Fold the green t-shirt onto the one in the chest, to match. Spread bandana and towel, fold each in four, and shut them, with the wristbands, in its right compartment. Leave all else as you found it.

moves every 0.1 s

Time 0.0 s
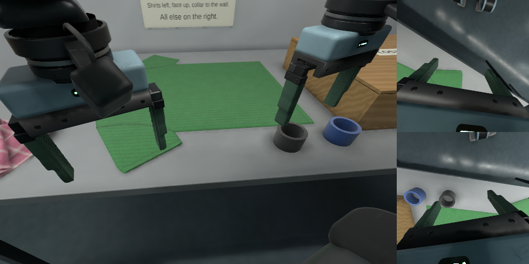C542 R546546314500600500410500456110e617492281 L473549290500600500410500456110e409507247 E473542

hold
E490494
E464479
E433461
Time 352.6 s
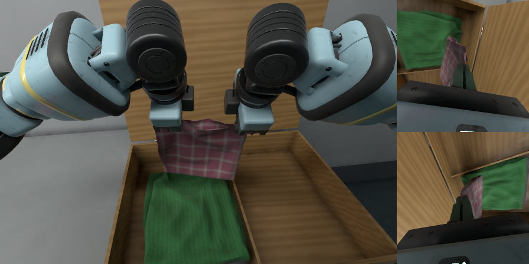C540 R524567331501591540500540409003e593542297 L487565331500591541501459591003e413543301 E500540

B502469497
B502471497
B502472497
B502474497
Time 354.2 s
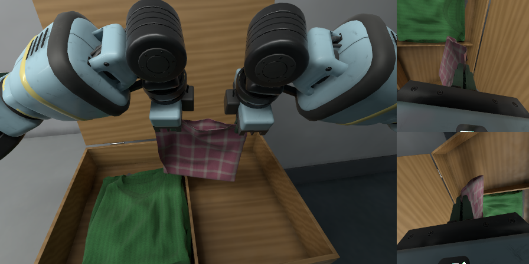C540 R524567331501591540500540409003e594542296 L487565331500591541500459591003e415543301 E500540

B500495500
hold
hold
hold
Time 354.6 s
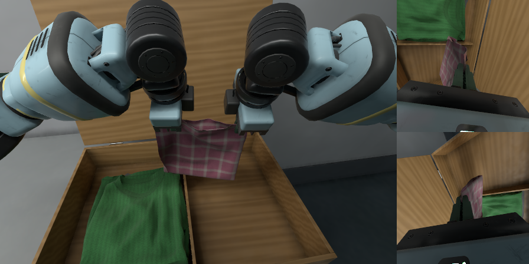C540 R524567331501591540500540409003e595542296 L487565331500591541500459591003e415543301 E500540

hold
hold
hold
hold
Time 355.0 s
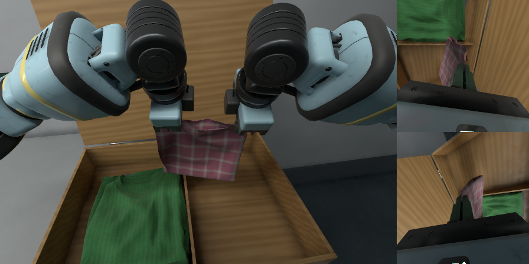C540 R524567331501591540500540409003e594542297 L487565331500591541501459591003e415543301 E500540

R505504514501499499500e506493497 L505504512501499500500e502491500
R510507528501497499500e510492495 L510507524501497499500e506483500
R513508533501496500500 L513508529501497498500e509484501
R512508533501497500500 L513508530502497498500e513494502
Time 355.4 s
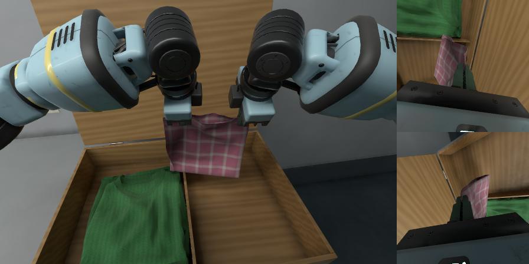C540 R527569341500591542503542409003e597540295 L491567339500591541497459591003e418537302 E500540

R511509532501497499500 L512509529502497499500e516502503
R511506532502497499500 L512508528502497499500
R512509532502497499500 L512510528502497499500
R511508532502497499500 L512509528502497498500
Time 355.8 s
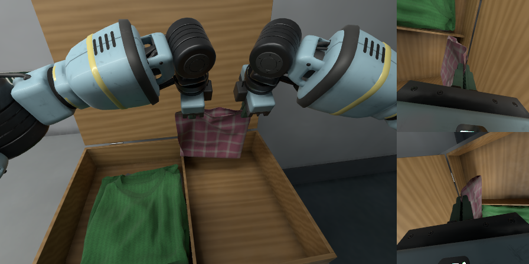C540 R534573357499590543508543410003e598543295 L497572354499590544492456590003e426539303 E500540

R507511528502497499500 L508513525501497498500
R502515524502498499500 L503518522501498499500
R500516523501498499500 L501520521501498499500
R500516523501498499500 L500520520501498499500
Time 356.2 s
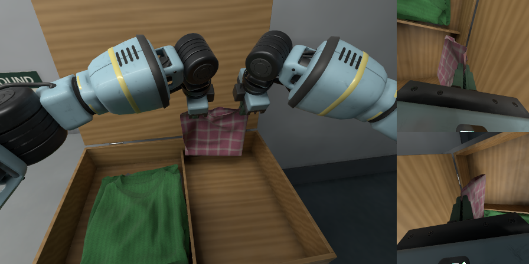C540 R535580368499589545512544411003e595546297 L499580364499590544488456589003e431543304 E500540

R501516523501498499500 L501520520501498499500
R501516522501498499500 L501520520501498499500
R501516522501498499500 L501520521501498499500
R500516521 L501519519501499499500
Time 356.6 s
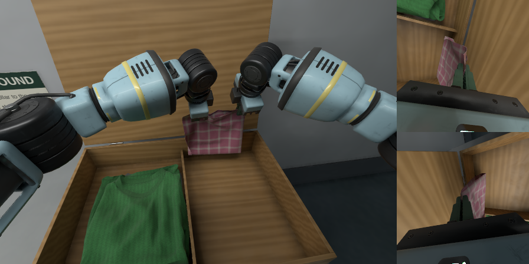C540 R536587378499589545515545412003e590549298 L499589373499589545485456588003e436548304 E500540

R500515515501499499500 L500518513501499499500
R499514508 L500516507
R499514504 L500515503501500499500
R499514503 L499515503
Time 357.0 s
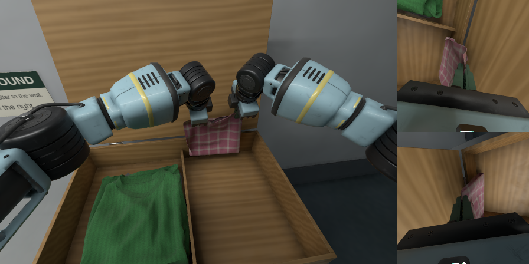C540 R536594381500589546516545412003e587552299 L500596376500589546484455588003e438552304 E500540

R499514503500500499500 L499515504
R499514503 L499516504500500499500
R499514504 L500515503
R500514503 L499515502
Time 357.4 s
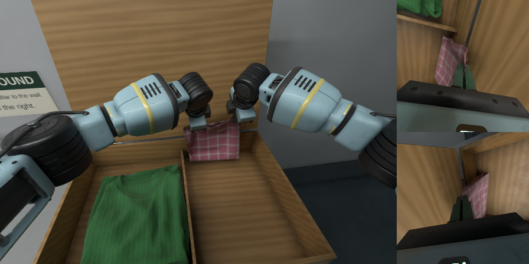C540 R535600383501589546517545412003e585555300 L499603377501589546483455588003e438556304 E500540

R500514499500500499500 L500515499500500499500
R501515495 L501515496499500499500
R501515493499500499500 L501515493499500499500
R502515492499500498500 L501515492499500498500
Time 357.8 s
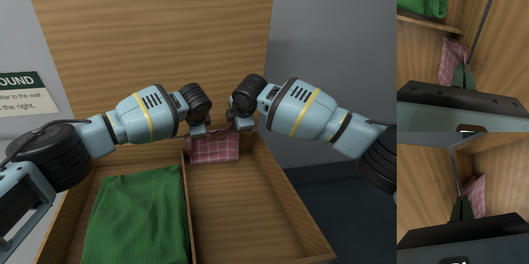C540 R536606381502589545517544412003e586559299 L500609376502589545483456588003e437559303 E500540

R502516489498500498500 L501515489498500498500
R502518485497500499500 L502516486
R503518482497500499500 L503516484498500500500
R504517482498501499500 L503516483497500499500
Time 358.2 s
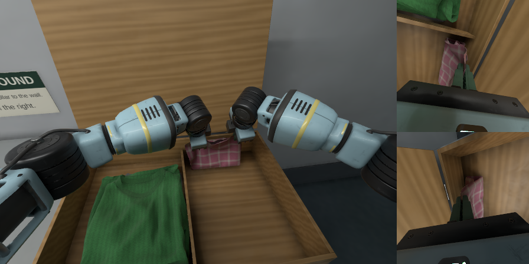C540 R537614374504591542518541410003e589562298 L500617369504591542482459589003e434564303 E500540

R503518482497500499500 L503516483497500499500
R502518482497500499500 L502516484497500499500
R503517483497500500500 L502516484497501499500
R503518483497500500500 L503515484497501499500
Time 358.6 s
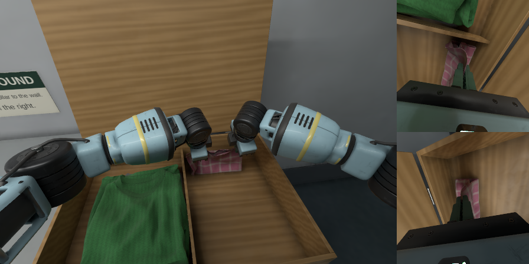C540 R538622366505592538518537409003e593566295 L501624362506592538483463591003e432568302 E500540

R503518482497500499500 L503516483497500499500e496506499
R503518482497501499500 L502516484497500499500
R502516484498501499500e506504497 L502514485
R502514485498500499500 L503512486498500500500
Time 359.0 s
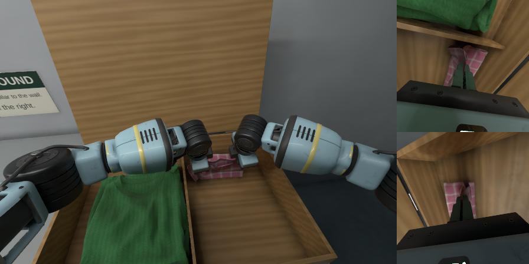C540 R539629358507593535517533407003e595569293 L503630354507593535482467593003e430571300 E500540

R503514485497500500500 L502513486497500500500
R503514485497500500500 L502512486497500499500
R502514486 L502512486
R502514486498500499500 L502512486498500500500
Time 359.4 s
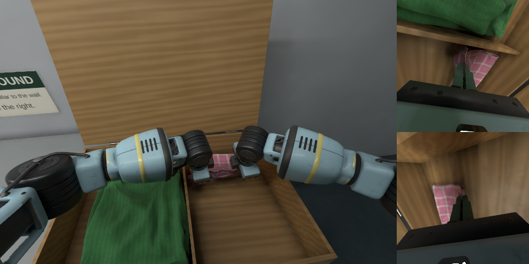C540 R540635352507595532517530406003e598571291 L503635348507595532482470594003e429574299 E500540

R503514485497500499500 L502512486497500500500
R502514485497500500500 L503512486497501500500
R502514485498500500500 L502513486497501500500
R502514486498500500500 L502512487
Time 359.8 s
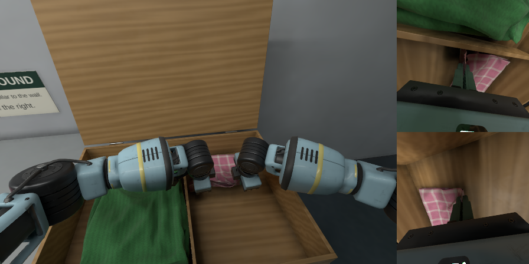C540 R541641346508596528517527405003e600575289 L504640343507596528483474595003e429578298 E500540

R502508492 L501506492499500499500
hold
L500500500
R499500500
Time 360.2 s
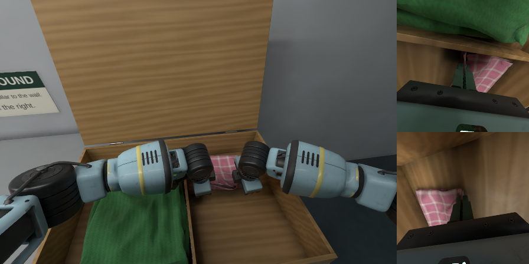C540 R541643344508596527517526405003e601576288 L504641341508596527483475595003e428579297 E500540

hold
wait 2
L501500500
hold
hold
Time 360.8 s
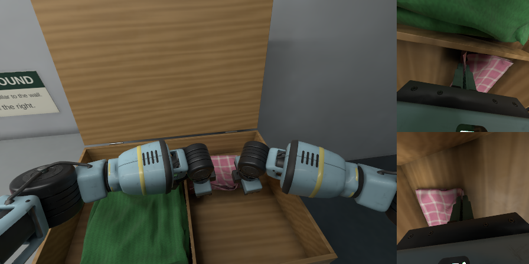C540 R541643344508596527517526405003e600576288 L505641341508596527483474595003e429579298 E500540

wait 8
R501503497 L500503497
R501505493499500500500 L501505494499500500500
R501507492 L502506492
R501506493499501499500 L502505492499500500500
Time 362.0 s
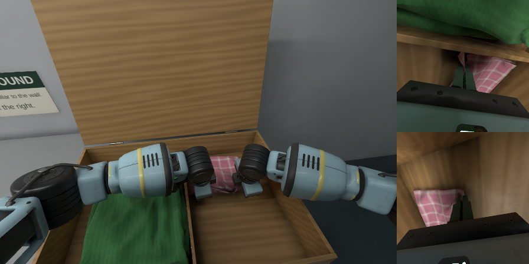C540 R541644342507596527517525405003e601577287 L505643339508596526483475595003e429580297 E500540

R501504495 L501504495
R500501498499500500500
hold
hold
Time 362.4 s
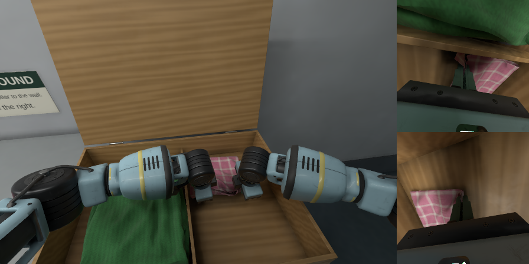C540 R542645340508596526517524404003e601577287 L505644338508596526483476596003e429581297 E500540

hold
hold
R501501500
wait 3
R501501499500500500517 L500501499500500500517
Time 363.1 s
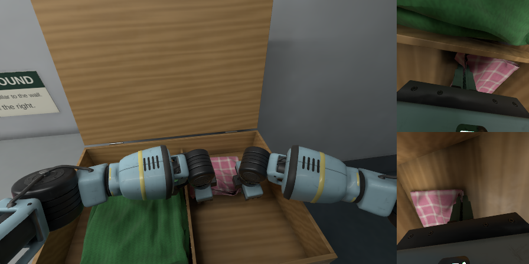C540 R542646340508596526517524404003e601577287 L505644338508596526483476596003e429581297 E500540

R501501498 L500501498
R500500498 L500501498
R500500497 L500500497
R501500492499500500500 L501500492499500500500
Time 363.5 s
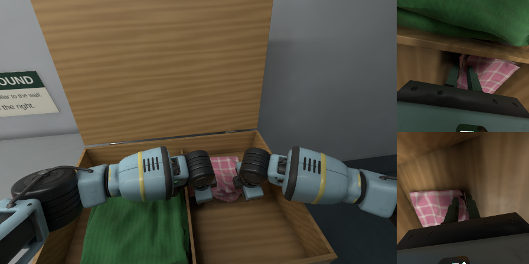C540 R542646339508596526517524404020e602577287 L505644336508596526483476596020e428581297 E500540

R502500487498500499500 L502500487498500500500
R503500485498500499500 L503500484497500499500
R502501484497500500500 L503500484497500499500e498499500
R503501484497501500500 L503500484498501500500
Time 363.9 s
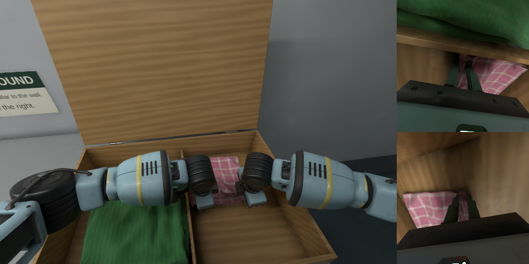C540 R543646333509597522517521404020e604578285 L506645330509597522483479596020e427582296 E500540

R503500485498501500500 L503500484498501500500
R502500485498500499500 L502501483497500500500
R502498485498500499513 L502498485498500500513
R501488488498500500500e506492499 L500488487499500500500
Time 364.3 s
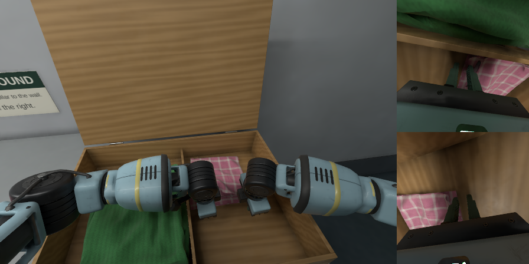C540 R544646326510598519516518403020e607578283 L507644323509598519484482597022e427582296 E500540

R499476491499500501500e507487501 L499476489499500501500
R497470493500500502500e506486501 L498470490
R497471492 L498471489499500502500
R498470493500500501500 L498470490
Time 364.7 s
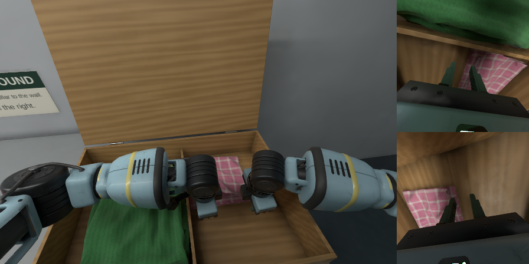C540 R543634323507598519516518403033e609572284 L506633319507598519484483597033e425578298 E500540

R499471492499500501500 L498470489500500502500
R503468491499500502500 L491467489500500502500
R507464491499500502500 L484464486499500502500
R508463490500500502500 L481462486499500502500
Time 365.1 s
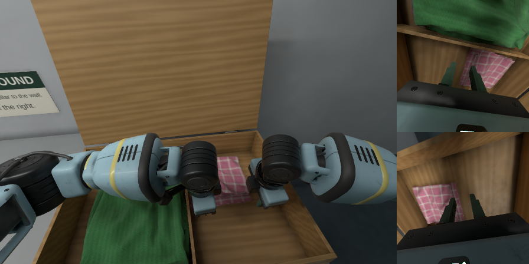C540 R543622320505598518515517403033e613566283 L503620314505598519484482597033e422572299 E500540

R508463490500500502500 L481462485499500503500
R509463490499500502500 L481462486e487470505
R508466491499500502500e511481495 L482465487500500502500e486463504
R505479494 L488479492e492476502
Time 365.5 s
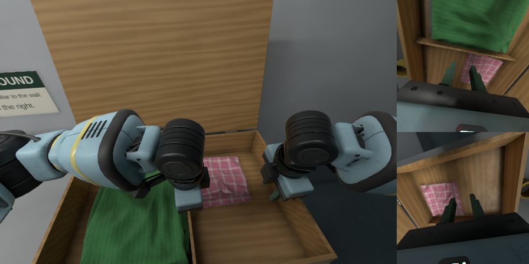C540 R547603315501598518515517403033e618559280 L494602307502598518485482597033e416559301 E500540

L496493497499500501500
R500501500
hold
R500500500
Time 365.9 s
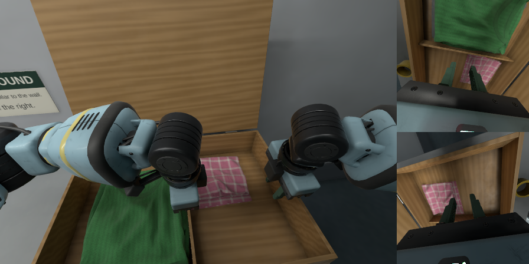C540 R547601314501598518515517403033e619557280 L493600306501598518485483597033e416557301 E500540

hold
hold
B500501500
B500502500
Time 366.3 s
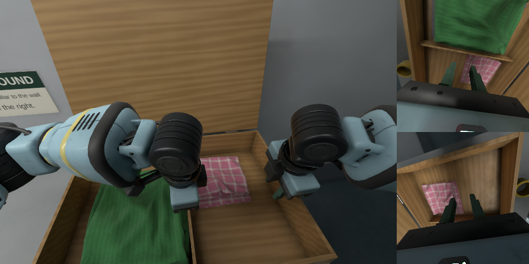C540 R547601314501598518515517403033e619558280 L493600306501598517485483597033e416557301 E500540

B500504500
B500505501
B499506501
B499508501
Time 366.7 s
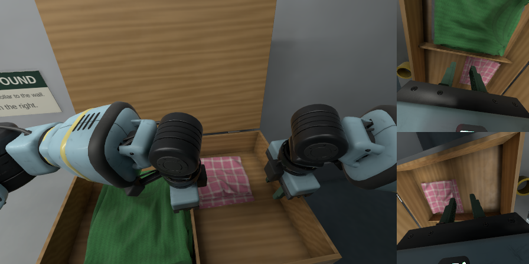C540 R547601314501598518515517403033e619558280 L493600306501598517485483597033e416557301 E500540

B499509501
B500510501
B500511501
B499512501
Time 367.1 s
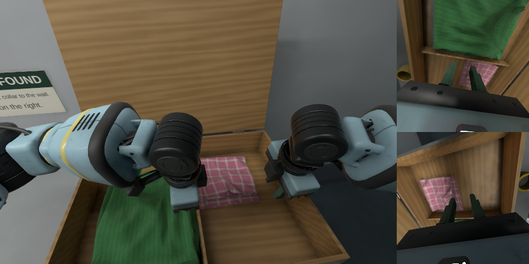C540 R547601314501598518515517403033e619558280 L493600306501598517485483597033e416557301 E500540

B499514502
B499515502
B499516502
B499517502
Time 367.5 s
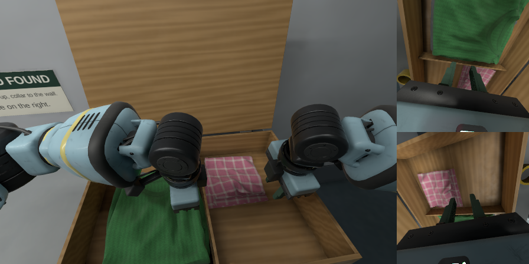C540 R547601314501598518515517403033e620558280 L493600306501598517485483597033e417557301 E500540

B499519502
B499520502
B498521502
B498522502
